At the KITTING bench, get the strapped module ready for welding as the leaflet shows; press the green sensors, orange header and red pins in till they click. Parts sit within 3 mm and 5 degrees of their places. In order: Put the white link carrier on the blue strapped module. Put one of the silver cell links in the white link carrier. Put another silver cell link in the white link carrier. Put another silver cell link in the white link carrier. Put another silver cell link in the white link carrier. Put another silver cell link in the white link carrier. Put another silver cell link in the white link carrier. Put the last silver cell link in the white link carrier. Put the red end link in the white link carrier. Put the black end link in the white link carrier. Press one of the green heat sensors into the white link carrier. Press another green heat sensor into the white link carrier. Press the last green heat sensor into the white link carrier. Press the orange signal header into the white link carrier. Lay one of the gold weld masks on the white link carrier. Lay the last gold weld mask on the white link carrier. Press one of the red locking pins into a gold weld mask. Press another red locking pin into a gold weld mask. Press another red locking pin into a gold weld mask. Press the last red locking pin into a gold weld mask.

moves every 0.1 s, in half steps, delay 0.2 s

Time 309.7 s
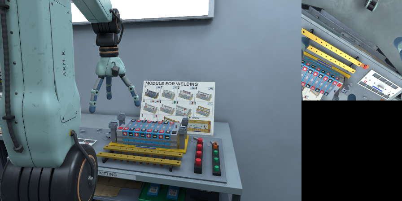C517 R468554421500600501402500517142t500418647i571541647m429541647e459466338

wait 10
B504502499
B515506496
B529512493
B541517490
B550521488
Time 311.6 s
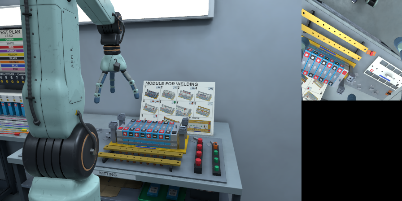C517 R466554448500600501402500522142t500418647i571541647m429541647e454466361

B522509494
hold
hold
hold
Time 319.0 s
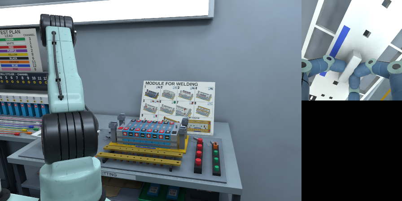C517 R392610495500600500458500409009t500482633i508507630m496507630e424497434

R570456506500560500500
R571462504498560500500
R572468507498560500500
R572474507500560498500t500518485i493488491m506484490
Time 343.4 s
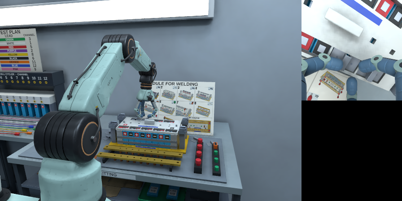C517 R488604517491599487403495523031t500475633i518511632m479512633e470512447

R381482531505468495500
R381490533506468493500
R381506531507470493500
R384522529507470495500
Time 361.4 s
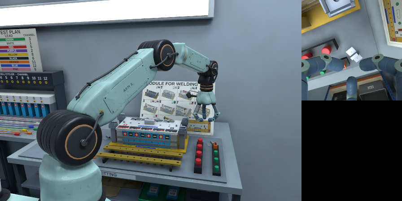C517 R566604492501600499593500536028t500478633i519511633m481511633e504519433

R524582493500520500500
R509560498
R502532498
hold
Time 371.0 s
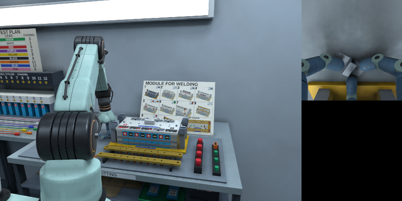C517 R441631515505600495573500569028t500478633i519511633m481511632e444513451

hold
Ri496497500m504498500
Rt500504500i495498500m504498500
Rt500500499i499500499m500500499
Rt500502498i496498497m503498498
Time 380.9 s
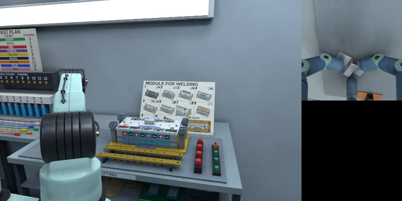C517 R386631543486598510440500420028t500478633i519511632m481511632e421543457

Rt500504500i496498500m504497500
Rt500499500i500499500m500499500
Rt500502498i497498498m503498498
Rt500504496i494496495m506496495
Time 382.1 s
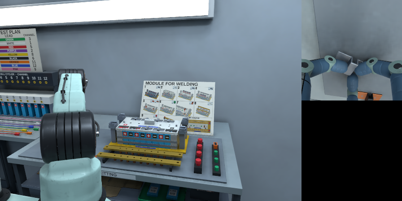C517 R386631542486598510440500420012t500484632i510508631m488508631e421543457

R541460478500514500500i501496499
R564448466498526498500
R580442457498532498500t500506497i497495498m503497498
R590442451498534500500t500507496i495494496m504497497
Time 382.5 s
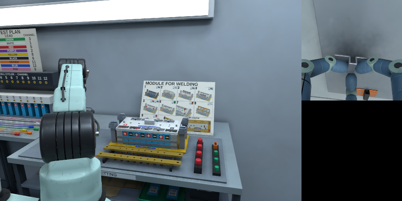C517 R393625539487598511435500424012t500485632i513507632m488505631e424533456

R594444448498536500500i493493495m505497497
R594448450496538499500t500507495
R594450450496538497500
R596452448498538498500
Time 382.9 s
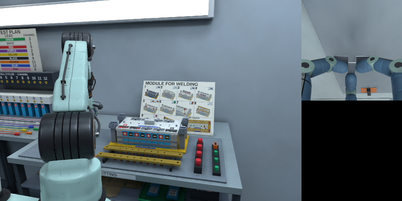C517 R412613528490599514417499444012t500485632i513507632m489505631e434510447

R596454448498538500500
R596458448498538500500
R598462449500540500500
R599466447500540500500
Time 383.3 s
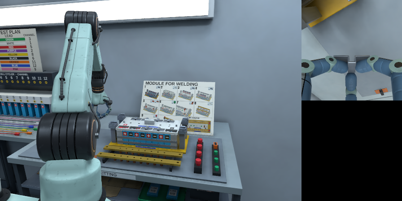C517 R433602517494599516405499470012t500485632i513507632m489505631e444494436

R601470445500540500500t500508495i493492494m504498498
R603476446500540500500
R603488448500542500500
R601504447502540502500
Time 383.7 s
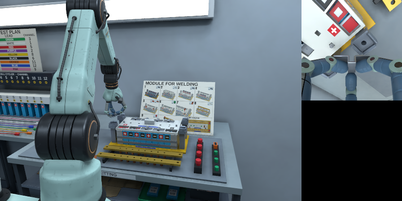C517 R455595505498598518400498500012t500485633i514507632m490505631e453484424

R587530455502532500500
R564550466500522500500
R537552481
R513538495
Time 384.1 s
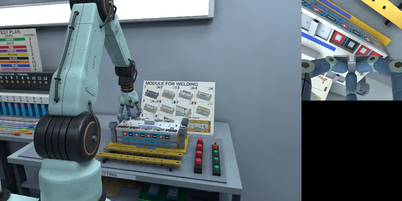C517 R475599494501598520403496526012t500485633i514507632m490505631e459480417

R502520498m503499498
hold
hold
hold
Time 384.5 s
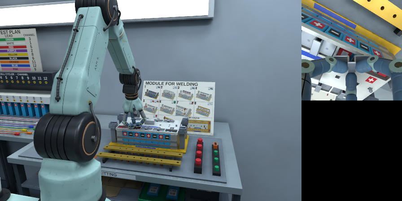C517 R478605493502598519404496528012t500485633i514507632m490505631e461482421

R500494502500508500500
R500490502500516500500
R502492500500530502500i492491493m502499499
R504496503499544504500
R505502503499550504500
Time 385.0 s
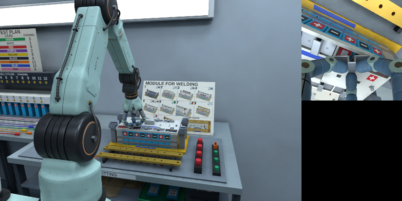C517 R478604493503598519406496534012t500485633i514507632m490505631e461482420

R505506503501550504500
R504506503502538502500
R502506502500522502500
R500504502500510500500
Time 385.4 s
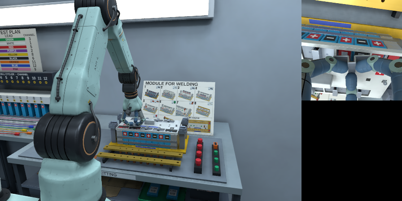C517 R479605494506598518423493564012t500485633i514507632m490505631e461483421

R500500500500504500500
hold
Rm501500500
hold
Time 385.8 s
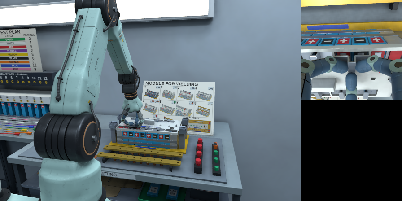C517 R479605494507598517431493572012t500485633i514507632m490505631e461483422

R500504500502500498500
R500510500
R500512500
R500510500
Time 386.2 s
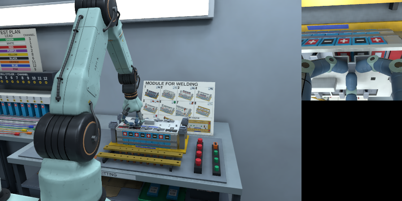C517 R479606494507598518431492572012t500485633i514507632m490505631e461483422

R500510500
R500510500
R500508500
R500500500
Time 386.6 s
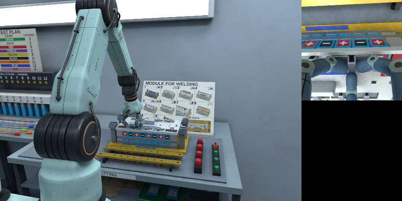C517 R479608494508598518431492572012t500485633i514507632m490506631e461484423

hold
hold
hold
hold
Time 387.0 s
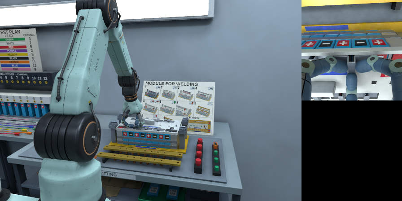C517 R479608494508598518431492572012t500485633i514507632m490506631e461484423

hold
R500500498t500508494m500500501
R499498496
R499500494
R498506498
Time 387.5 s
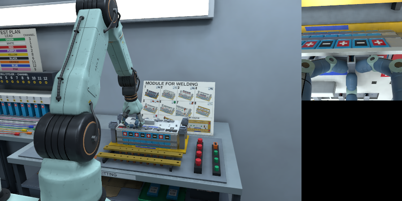C517 R479608494508598518431492572012t500486633i514507632m490506632e461484423

R500508500500502498500
R500500500500500500500
hold
hold
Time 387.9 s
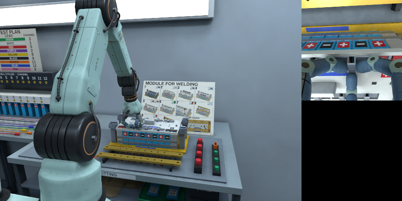C517 R479608493508598518431492572012t500486632i513507632m490506632e461484423

hold
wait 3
R500500502
R501498504
R501502504500502500500
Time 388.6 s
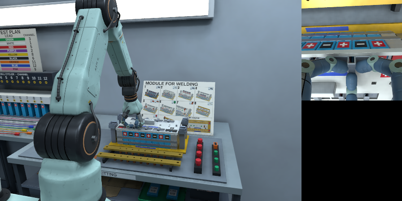C517 R479608493508598518431492572012t500486632i513507632m489506632e461483422

R500508500
R498510498
R500500500
hold
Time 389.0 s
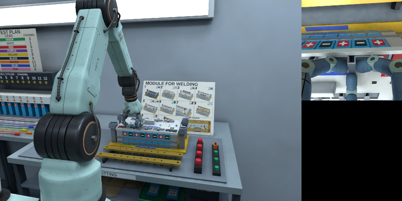C517 R479608494508598518431492572012t500486632i514507632m490506632e461484423

hold
hold
hold
hold
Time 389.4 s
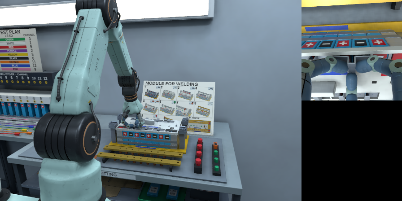C517 R479608494508598518431492572012t500486632i513507632m489506632e461484423

R500492500
R500484500
hold
R500496500
hold
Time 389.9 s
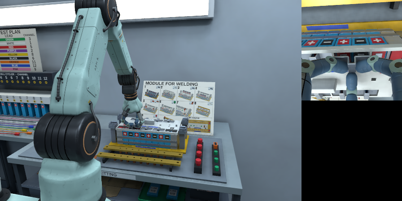C517 R479606494508598518431492572012t500486632i514507632m489506632e461483422

hold
R498502500504496503500
R496506497511488508500
R499508496512488509500
R500510498507494504500
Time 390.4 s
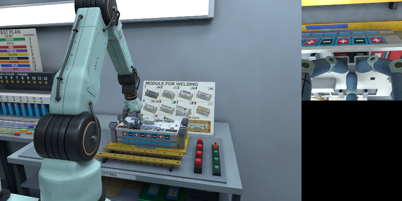C517 R479606494506598520430489571012t500486632i514507632m489506632e461483421

R500510500
R500512500
R500500500
hold
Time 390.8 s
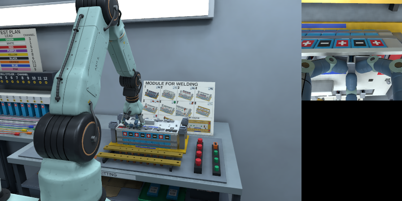C517 R479607493502597525427484567012t500485633i513507632m489506632e462482421

hold
hold
hold
hold
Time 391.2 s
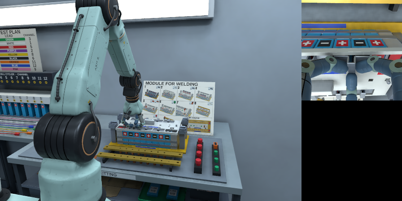C517 R479607493502597525427484567012t500486632i513507632m489506632e462482420

R500492500
R500484500
hold
hold
hold
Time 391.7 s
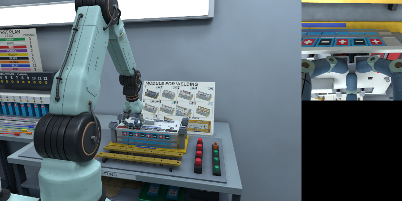C517 R479605493502597525427485567012t500486632i513507632m489506632e462482419

Rt500507495m501499499
R500504500500502500500
R500508500500504500500
R500510500
R500510500
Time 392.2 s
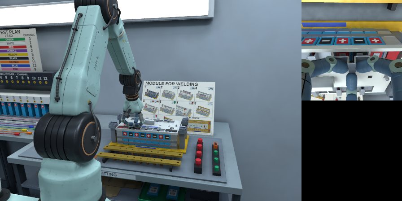C517 R479605493503597525428485567012t500486632i514507632m489506632e462482419

R500512500
R500512500
R500500500
hold
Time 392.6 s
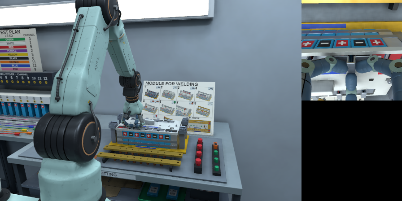C517 R479607493503597525428484568012t500485632i513507632m489505631e462482421

hold
hold
hold
hold
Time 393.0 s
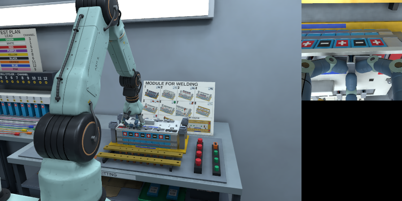C517 R479607493503597525428484568012t500485632i513507632m489505631e462482420

hold
R500500500501502496500
R502500500502506490500
R502500502505508487500
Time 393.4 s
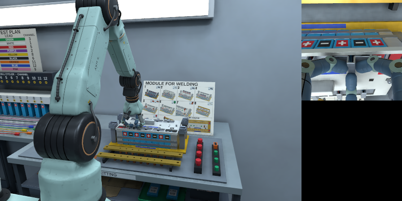C517 R479607493503597525429485568012t500485632i513507632m489505631e462482420

R500500500504506489500i491491492m500500501
R500502500504502491500
R500506500
hold
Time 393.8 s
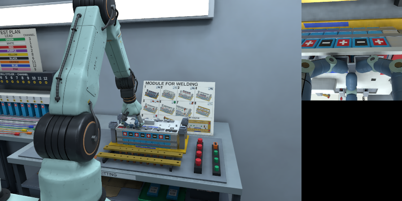C517 R479607494512595527430488571012t500486632i513507632m490506632e460482420

R500504500
hold
hold
R500500500
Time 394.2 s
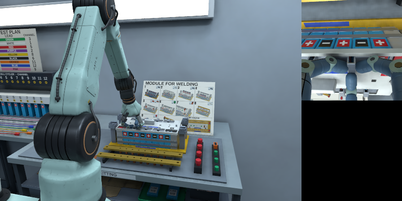C517 R479608494513595528430489571012t500486632i513507632m489505632e460482420

hold
hold
hold
Rt500505497i494494495m501500500
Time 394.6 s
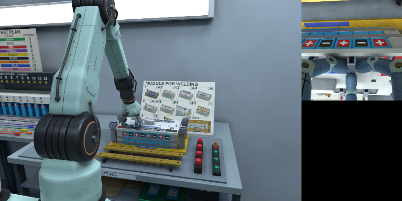C517 R479608494513595528430489571012t500486632i513507632m489505632e460482420

Rt500501499i498498499m501500500
Rt500499500i501501500m499501500
Rt500496500i503502500m497502500
Rt500494500i505503500m493504500
Ri505503500
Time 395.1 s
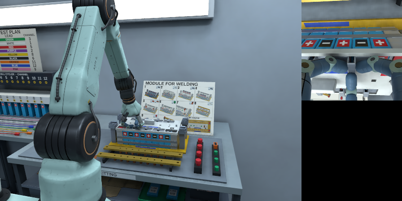C517 R479608494513595528430489571013t500485632i514508632m489506632e460482420

Ri502501500
Rm498502500
R500498500
R500484500
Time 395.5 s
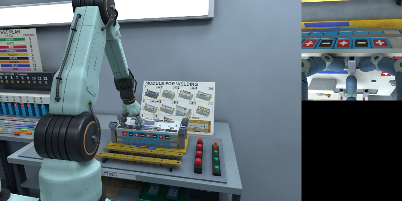C517 R479608494513595528430489571024t500479632i518510632m483509632e460482420

R496470499500506500500t500499500i501501500m499501500
R480462490503524507500
R462462478503546515500
R451474471502564519500
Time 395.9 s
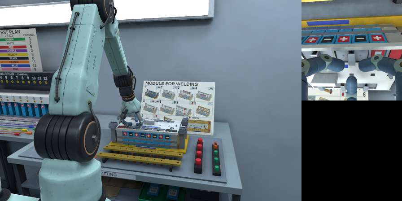C517 R479603493513595528433488574026t500479632i518510632m482511632e459480418

R445492470502572521500
R443506468502576521500
R443514468504578521500
R443518468504580521500
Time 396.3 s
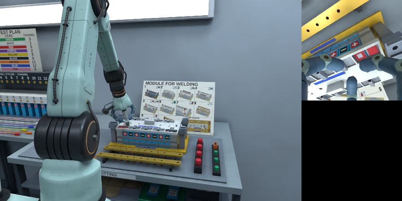C517 R468599487512596524477479595027t500478632i519511632m482511632e455476412

R443520468502578521500
R443524470500576518500
R443528468501578516500
R443532468501580516500
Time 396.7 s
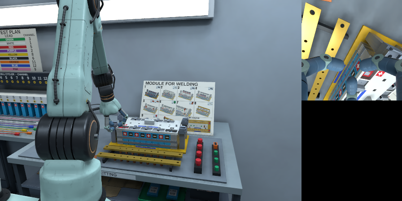C517 R455603480510598520537478590027t500478632i519511632m481511632e452476411

R443534468501578516500
R443538470501578515500
R445544468501578515500
R449552469501574513500
